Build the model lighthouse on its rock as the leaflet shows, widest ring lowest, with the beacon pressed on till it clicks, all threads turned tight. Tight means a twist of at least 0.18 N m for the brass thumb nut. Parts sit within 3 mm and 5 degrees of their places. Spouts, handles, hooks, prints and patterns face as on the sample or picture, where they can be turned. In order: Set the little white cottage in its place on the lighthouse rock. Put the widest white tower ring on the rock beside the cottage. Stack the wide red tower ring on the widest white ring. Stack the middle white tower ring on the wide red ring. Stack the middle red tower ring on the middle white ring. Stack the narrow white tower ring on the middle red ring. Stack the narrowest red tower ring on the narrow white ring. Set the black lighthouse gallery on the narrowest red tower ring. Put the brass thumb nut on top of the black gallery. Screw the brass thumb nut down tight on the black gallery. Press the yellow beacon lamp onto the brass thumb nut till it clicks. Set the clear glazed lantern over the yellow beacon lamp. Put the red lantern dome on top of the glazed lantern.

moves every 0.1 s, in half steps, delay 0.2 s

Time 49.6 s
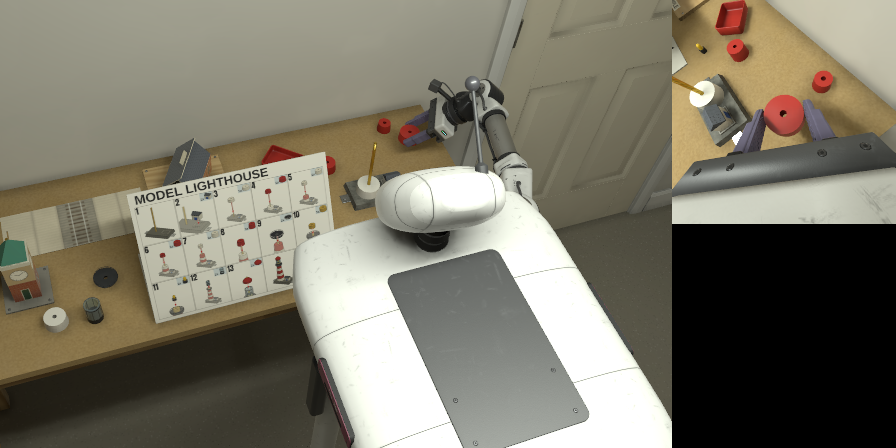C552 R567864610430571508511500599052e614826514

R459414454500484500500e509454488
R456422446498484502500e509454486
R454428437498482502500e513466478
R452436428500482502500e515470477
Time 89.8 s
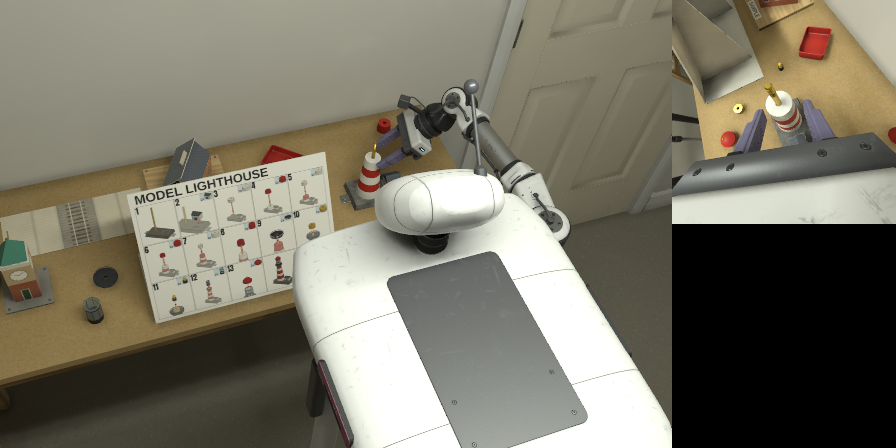C552 R548850577430571492489500599052e625817498

R539514605500526498500
R521522613500526498500e460500561
R510528615500526500500e453502566
R505538611500526500500
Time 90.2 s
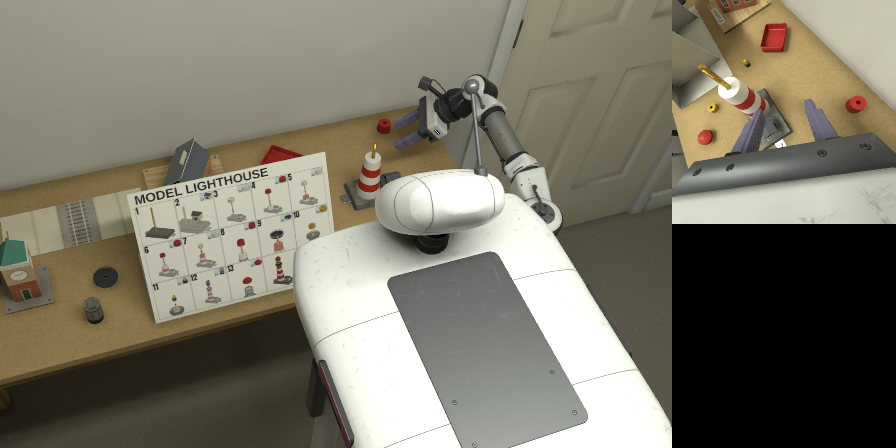C552 R559851596429571504507500600056e622817503

R502548607502526498500
R499558598502526498500
R498564585500524498500
R498560559500520500500
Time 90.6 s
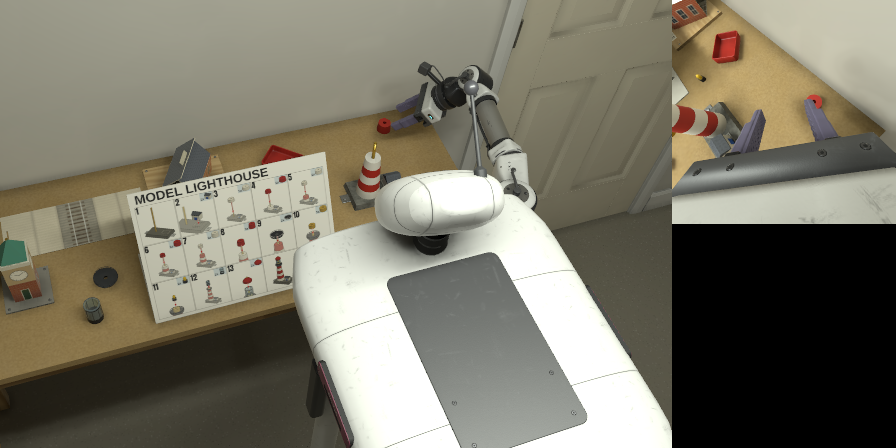C552 R560859619431571517524500597056e611819517

R499550535502514498500
R501528516502508498500
R499510506
R498502500500502500500
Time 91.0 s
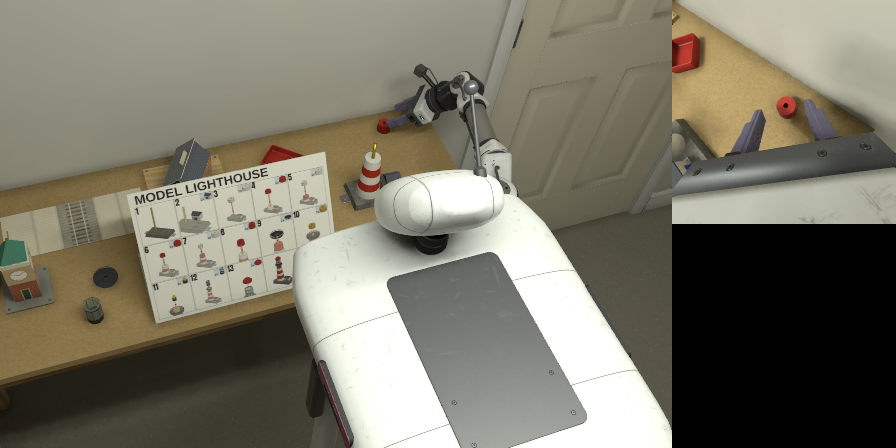C552 R560871629434571525536500593056e604825524

hold
R500500500
hold
hold
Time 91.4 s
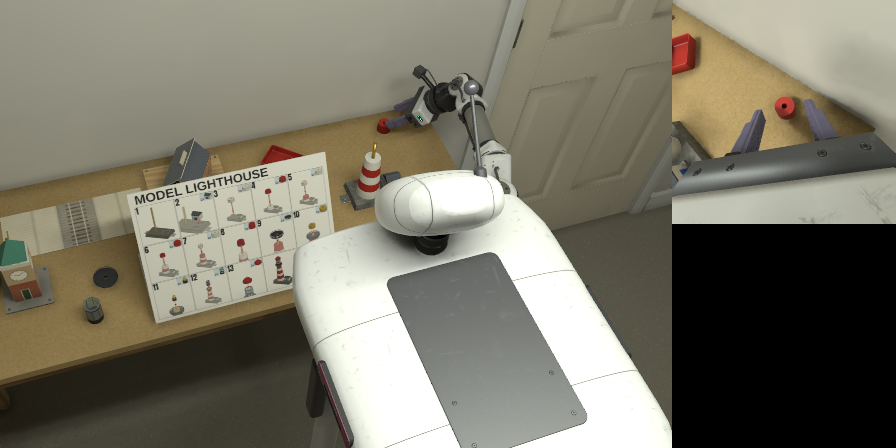C552 R559871630434571526537500593056e604826523

hold
R482518506
R469536512
R469548510
R485546505
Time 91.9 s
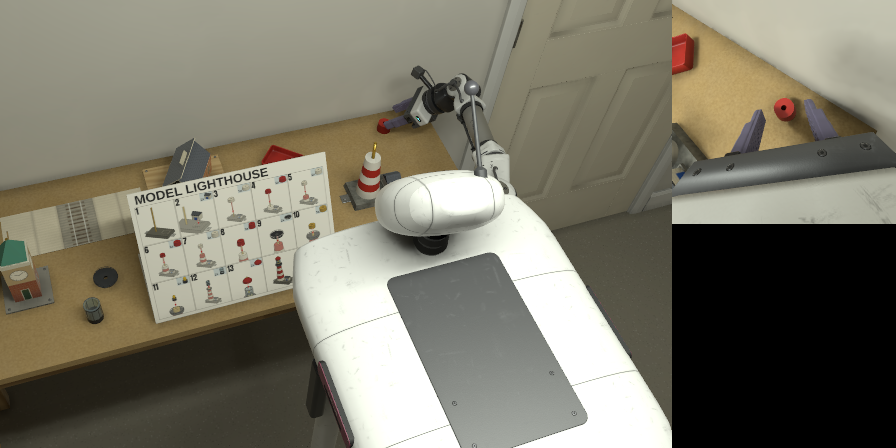C552 R557873630434571526537500593056e603826524

R494530501
hold
hold
hold
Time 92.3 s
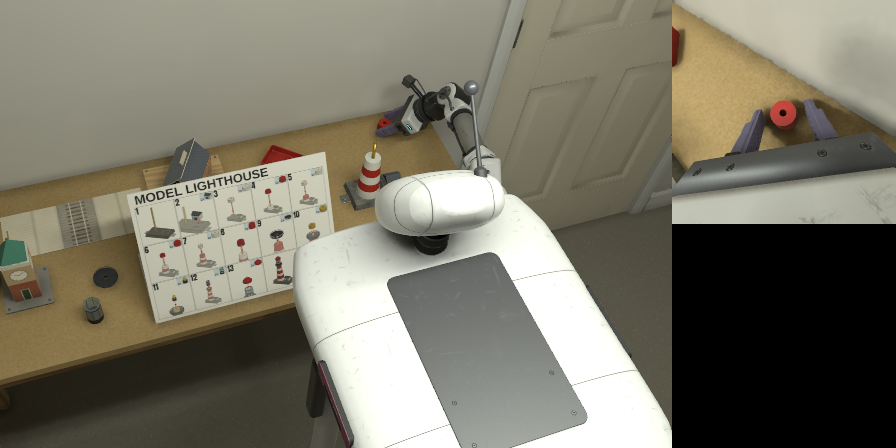C552 R554881632434571526537500593056e601831526

R500500500500500500471
hold
hold
hold
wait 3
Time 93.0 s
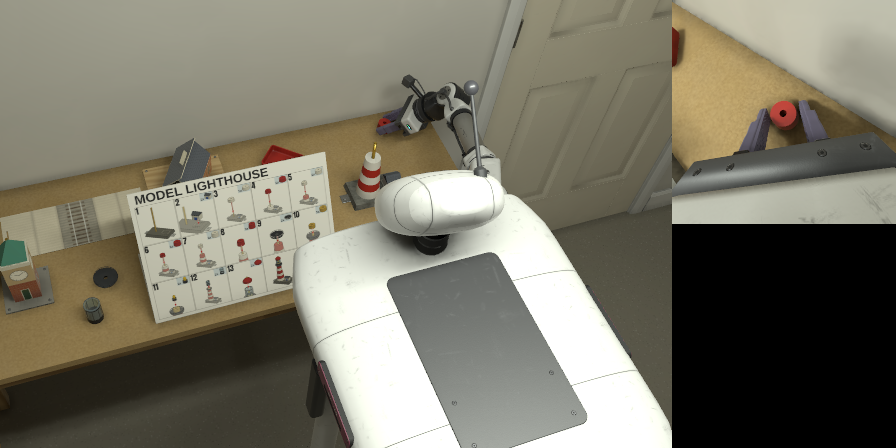C552 R554881631435571526537500593036e601831526

hold
hold
R500500500500500500490
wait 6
R496474489500494500500
R493446474500488500500
R490420459500484500500
R489408448500480500500e529446478
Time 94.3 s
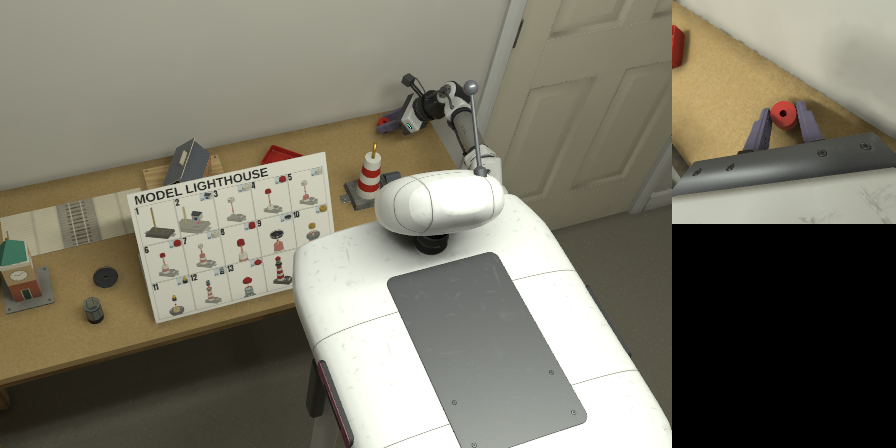C552 R554878630434571525535500594035e601830526

R486400444500478500500
R486398442498478502500
R486400442498478502500
R484402439500478500500
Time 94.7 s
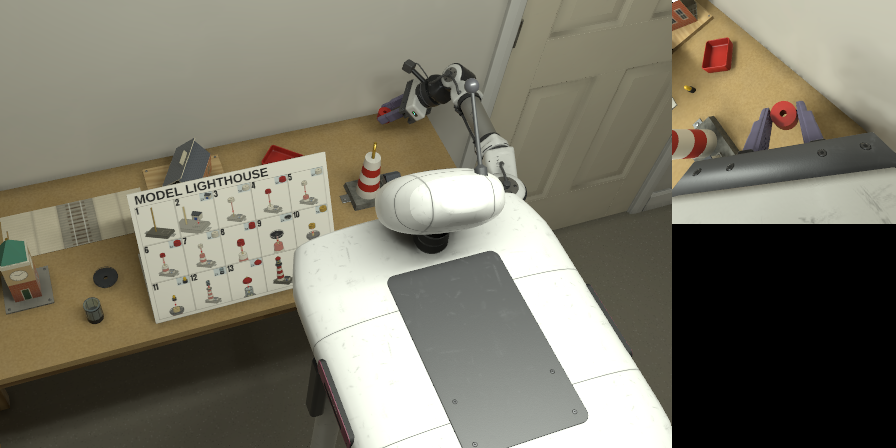C552 R551858619431571516522499598035e607820521

R485410429500478500500
R483418419498478502500
R483436406498478502500
R482454396500476502500
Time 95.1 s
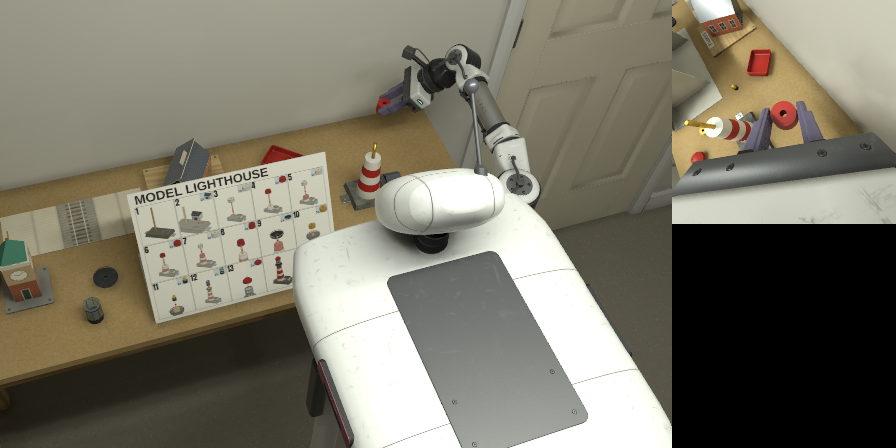C552 R548839606430571505506500600035e611811516

R480474391500478500500e538484449
R482490396498480500500
R485508417498484502500
R489520445500488502500
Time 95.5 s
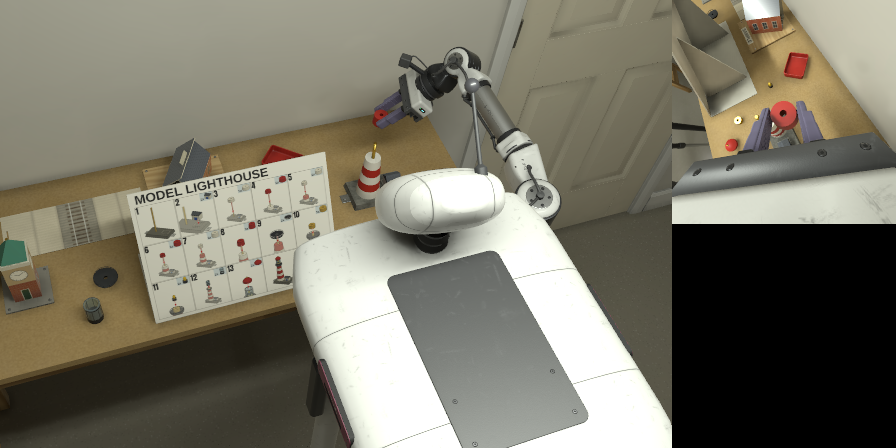C552 R544830582430572493489500599035e620805504

R493516474500492502500
R498506491
hold
hold
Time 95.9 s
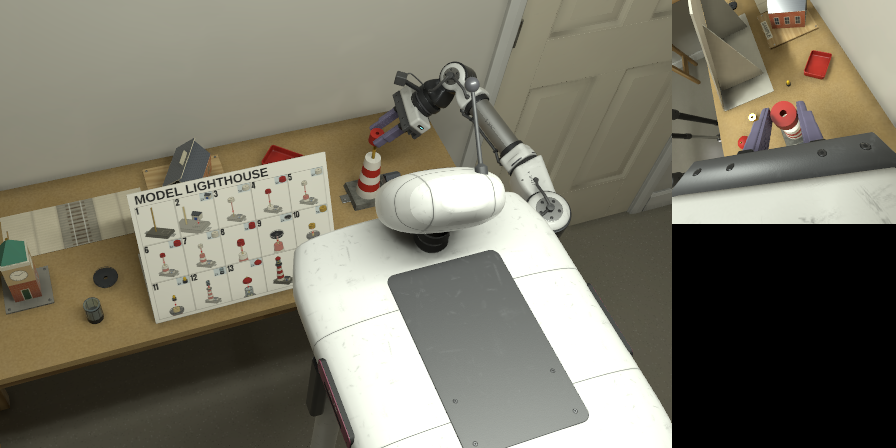C552 R542833574430571488483500599035e623808500

R502504500
R500508500
R500512500
R500512502
R500514500
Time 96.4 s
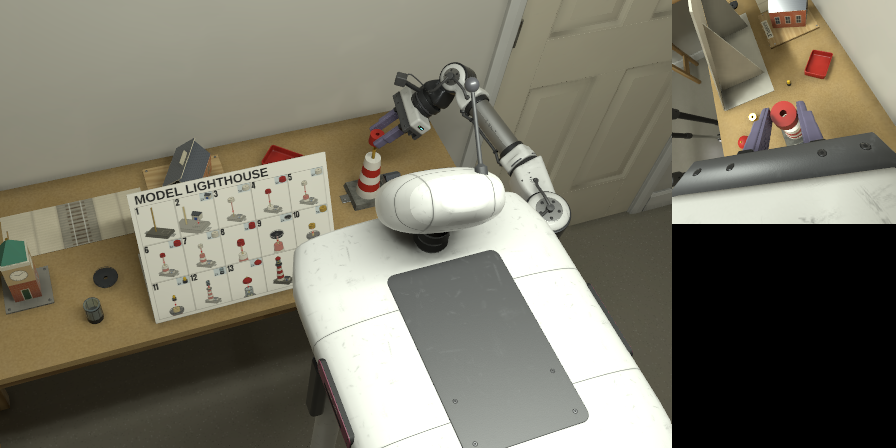C552 R543833574430571488483500599035e623808500

R500514500
hold
hold
hold
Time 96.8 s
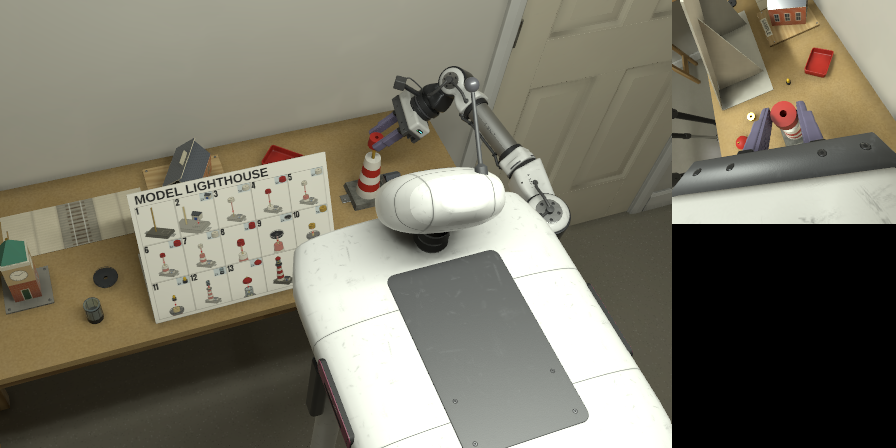C552 R542836574430571488483500599035e623810500

R500518500
R500536500
R500546500
R500542500
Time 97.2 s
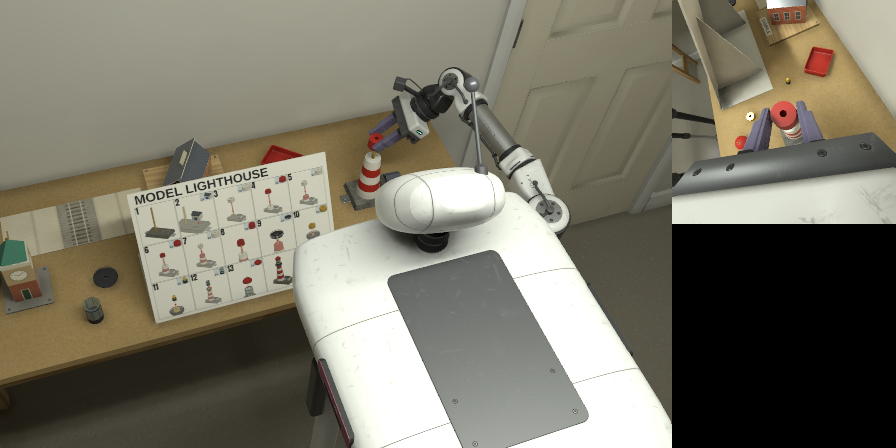C552 R542838574430571488483500599035e623810500

R500532500e503508497
R500522500
hold
hold
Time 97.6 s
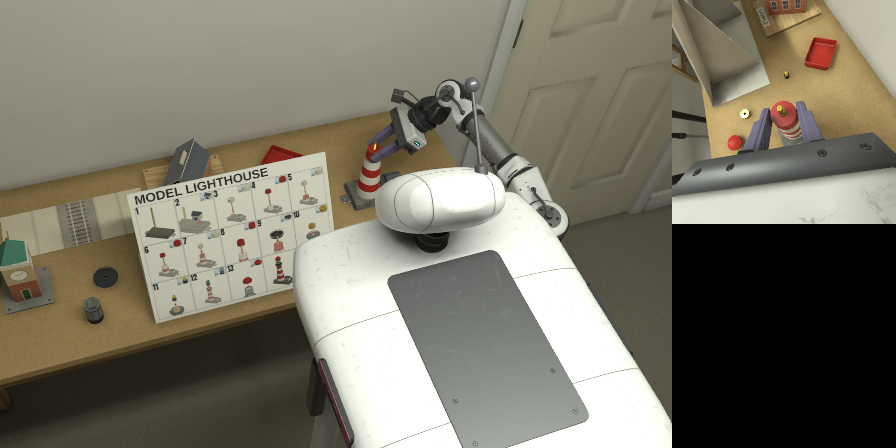C552 R542846574430571488483500599035e624815500

R500504500500500500513
hold
hold
hold
hold
